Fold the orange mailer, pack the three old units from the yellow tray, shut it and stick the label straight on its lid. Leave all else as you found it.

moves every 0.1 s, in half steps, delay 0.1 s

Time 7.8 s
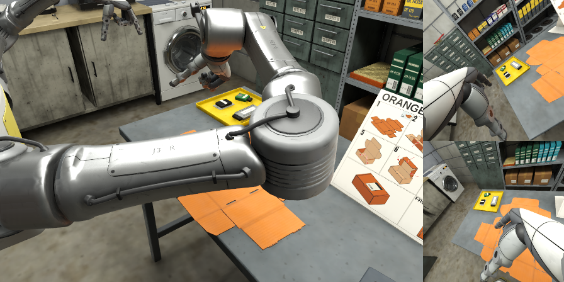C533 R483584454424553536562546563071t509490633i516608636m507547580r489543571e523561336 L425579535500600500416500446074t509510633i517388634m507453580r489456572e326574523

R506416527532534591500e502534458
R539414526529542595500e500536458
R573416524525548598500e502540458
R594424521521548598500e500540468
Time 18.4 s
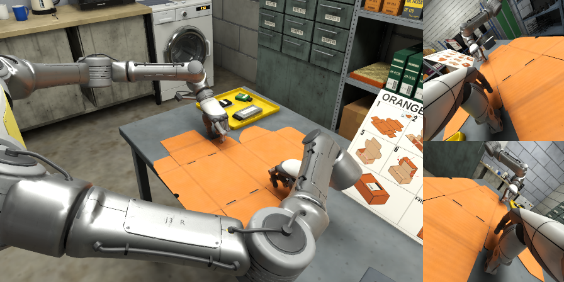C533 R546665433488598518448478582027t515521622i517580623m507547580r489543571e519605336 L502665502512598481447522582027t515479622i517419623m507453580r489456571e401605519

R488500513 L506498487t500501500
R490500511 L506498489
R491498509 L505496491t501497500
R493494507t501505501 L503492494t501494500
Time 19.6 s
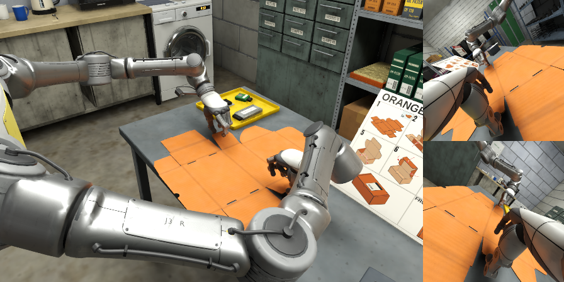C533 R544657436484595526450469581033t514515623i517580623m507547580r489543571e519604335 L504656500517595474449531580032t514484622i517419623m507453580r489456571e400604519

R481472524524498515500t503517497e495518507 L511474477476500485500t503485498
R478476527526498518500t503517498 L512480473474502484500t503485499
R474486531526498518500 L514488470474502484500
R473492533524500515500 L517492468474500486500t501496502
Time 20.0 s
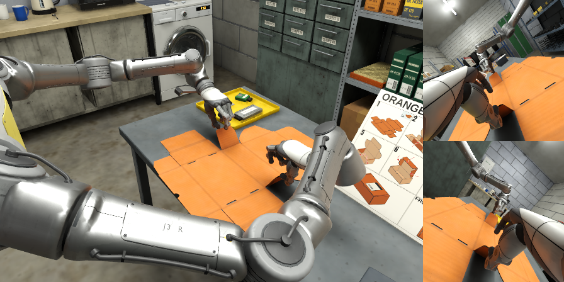C533 R541649441473586543454450573015t517533618i517580623m507547580r489543571e518608335 L507649494528586458454550573015t517467618i517419623m507453580r489456571e400608518

R473496533518500513500t500499503 L517496468479500489500t500503503e517526480
R475496533515500510500t499493504 L517498468485500490500t499507503e519518482
R478496527t498491504 L514496472491500493500t499508503
R481498522504500503500t498491503 L511498475t499508502
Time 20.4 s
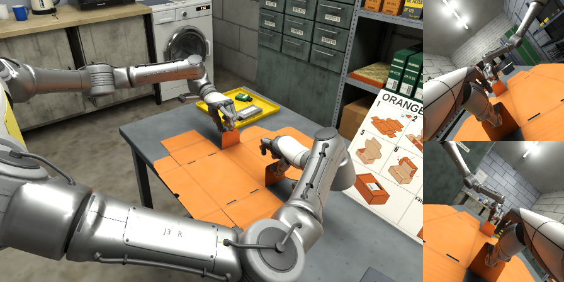C533 R537648448467580551458439567017t516530621i517580623m507547580r489543571e516612337 L511648488533580449457561567019t516471621i517419623m507453580r489456571e402612515

R485500520504500503500t499492502 L509502481496500497500t499507501
R485504520504500503500t499494501 L508506483496500497500t499505500
R485512520504500503500t499496500 L511512481496500497500t500504500
R483518522504500501500 L511518477496500497500
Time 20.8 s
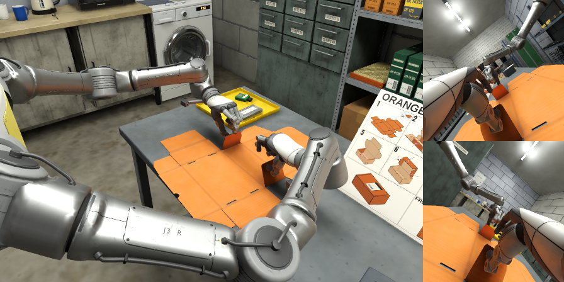C533 R534649452466578553459437566027t515520623i517580623m507547580r489543571e515615341 L514649483534578447459563566028t515480623i517419623m507453580r489456571e404615513

R483526522500500498500 L511526477500500500500
R485530520496500497500t500499499 L511532481504500503500
R485532518493500495500e497500520 L508532483508500503500
R486532516491500495500t500500499 L508532483507500505500t500499500
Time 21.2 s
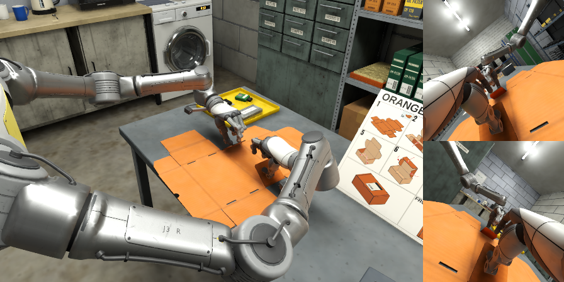C533 R531656457467579551458439567028t515520622i517580623m507547580r489543571e514617345 L516655479533579448458561567028t515481622i517419623m507453580r489456571e408617510

R488524513493500495500 L506526489507498505500
R491518509495500495500 L503520492506498503500e513496494
R493510505t500500501
L498502498
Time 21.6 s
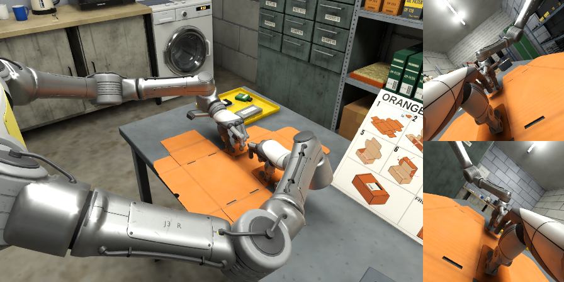C533 R530660458469582548456443569028t515520622i517580623m507547580r489543571e513617347 L518660477531582452456557569028t515480622i517419623m507453580r489456571e409617509

Rt500501501
hold
hold
R498490498 L495488503t500499500
R501476494498500500500 L493474509502500500500
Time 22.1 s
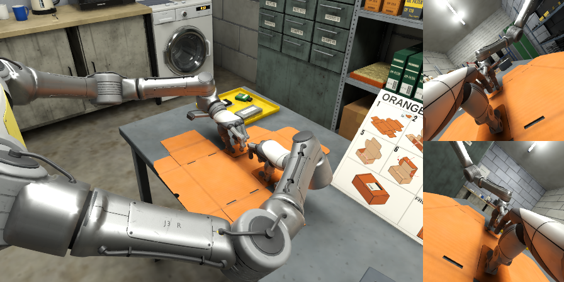C533 R530660458469582548456443569027t515521623i517580623m507547580r489543571e513616347 L518660477531582452456557569027t515480622i517419623m507453580r489456571e409617509

R506456487494500497500 L488456514506500503500
R511442479491500493500t500500499 L483444520509500505500
R514436474485500490500e526442473 L478438525515500510500
R514438470482500487500e526434473 L474440529518500513500e494432531
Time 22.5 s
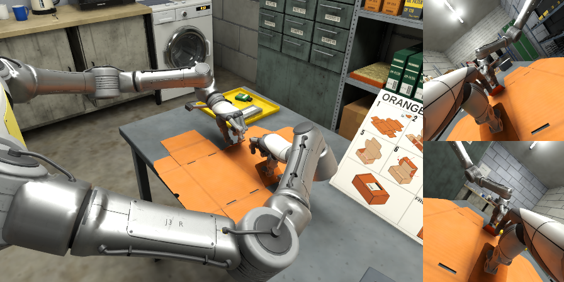C533 R532650455472586543454448572027t515521622i517580623m507547580r489543571e518608342 L515650481529585456454552572027t515479622i517419623m507453580r489456571e405609515

R506450458480500487500e521440465 L462452527520500513500
R493466445480500487500e515452452 L447466521518500513500
R477484430483500490500e507466432 L426484512515502510500
R464496422489500492500e501476419 L411498504511502508500
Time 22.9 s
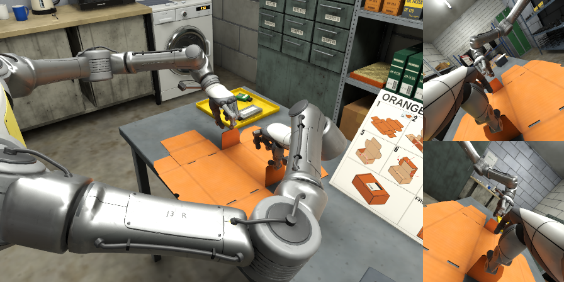C533 R534642446480593532451462578027t515521622i517580623m507547580r489543571e521598335 L508642486521592468450538578027t515479622i517419623m507453580r489456571e400599521

R455506417491500495500e494484412 L404508497509500507500
R453508417491500495500e489484416 L402512495507500507500
R446516420492498497500e485486419 L403516487507500505500
R439522427494498497500e483488429 L406522481505502505500
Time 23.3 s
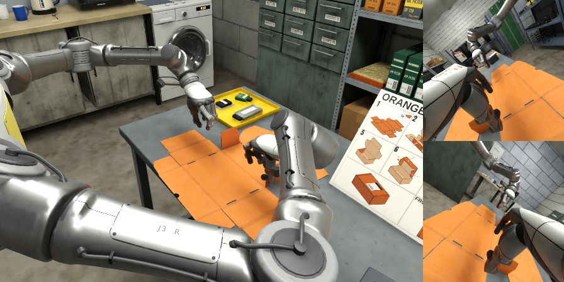C533 R524643426486596524449472581027t515521622i517580623m507547580r489543571e519592312 L486643486516596476448529580027t515479622i517419623m507453580r489456571e378592528

R435528430494500497500 L409530473503502505500
R434532436494500499500 L416534468504500503500
R439536447494498499500 L425538470504500503500
R449542457 L437542475
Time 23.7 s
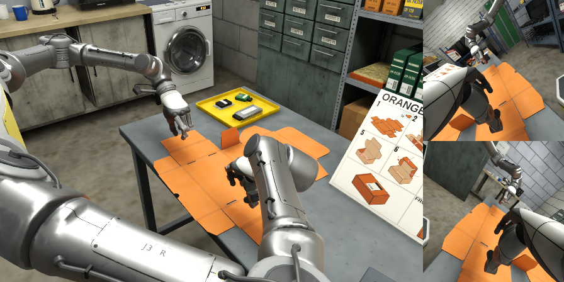C533 R511649411487597520448476582027t515521622i517580623m507547580r489543571e514590298 L467649480514597480447524582027t515479622i517419623m507453580r489456571e364591530

R467540473498500500500 L459540486502502502500
R484530488498500500500 L480532495e498504500
R494516497 L494518499e510504499
hold
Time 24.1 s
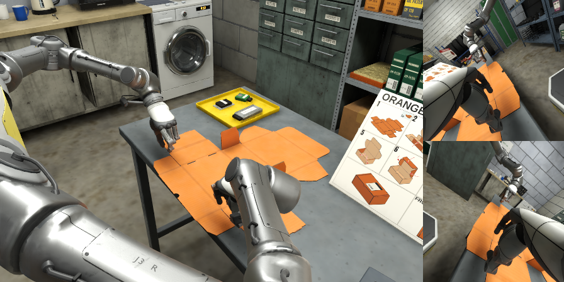C533 R506656406488597519448478582027t515521622i517580623m507547580r489543571e513592295 L460656477513597481448522582027t515479622i517419623m507453580r489456571e360592530

hold
hold
R498512500 L498510500
R498524500 L498524500
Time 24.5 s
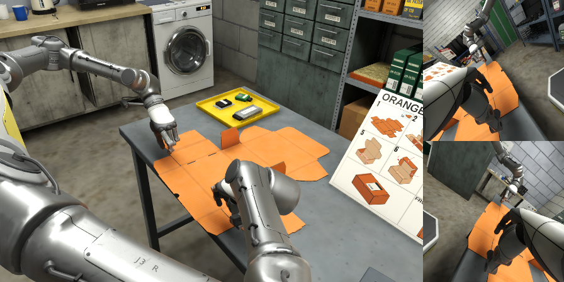C533 R506657406488598519448478582027t515521622i517580623m507547580r489543571e513593295 L460657477512597481448522582027t515479622i517419623m507453580r489456571e361593529

R498532502e499514504 L498532500
R496530501 L498532500
R495522503 L498524502
R496514501 L498514500
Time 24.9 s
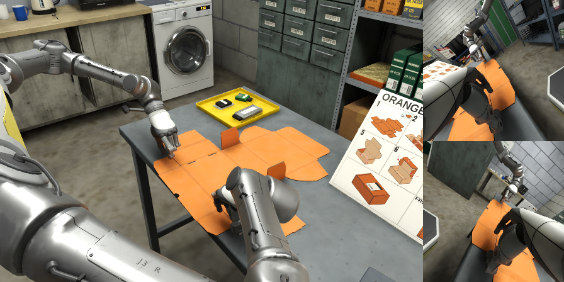C533 R506663406488597519448478582027t515521622i517580623m507547580r489543571e513595296 L460663477512597481448523582027t515479622i517419623m507453580r489456571e361596529

R495506503 L501506496
R493502507 L501502494
R490500511 L503500490
R490498513 L506500489
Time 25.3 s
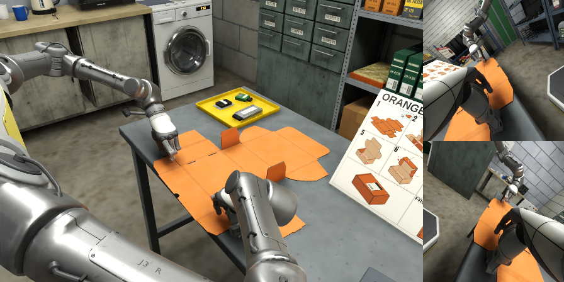C533 R505665407488597518448478582027t515521622i517580623m507547580r489543571e513597297 L461665476512597481448522582027t515479622i517419623m507453580r489456571e362597529

R490498513 L506500489
R490498513 L505500491
R493496509t501505500 L503498492t501495500
R493492507t501508500 L501494496498500500500t501492499
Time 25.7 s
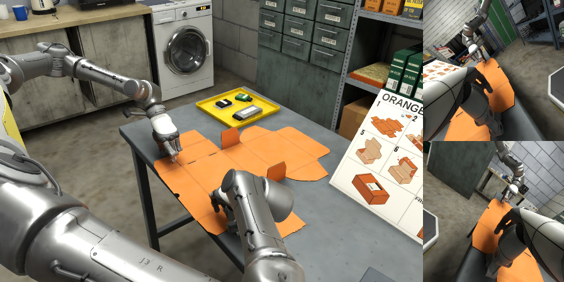C533 R504665409488598518448478583034t514514622i517580623m507547580r489543571e513597298 L462665474512598482448522582033t514485623i517419623m507453580r489456571e364598529

R493488507t502510500 L501488496t502490499
R493482507t502512499 L501482496t502489499
R491478507504500501500t502514499 L501480496496500497500t502487498
R491478507508500503500t503515498 L501478494495500495500t503486498
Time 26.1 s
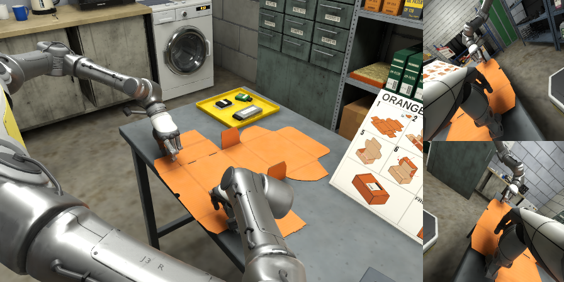C533 R504662409488598518448478583034t514514623i517580623m507547580r489543571e513596298 L462662474512597481447522582034t514486623i517419623m507453580r489456571e363596529

R491476509511498508500t503516498 L503478492489500492500t503485498
R490474511515498510500t503517497 L503476490485502490500t503484498e500506498
R488472514518500513500t503519497 L506472487482502487500t503483497
R485472518520500513500t504520497 L508472483478502487500t503482497
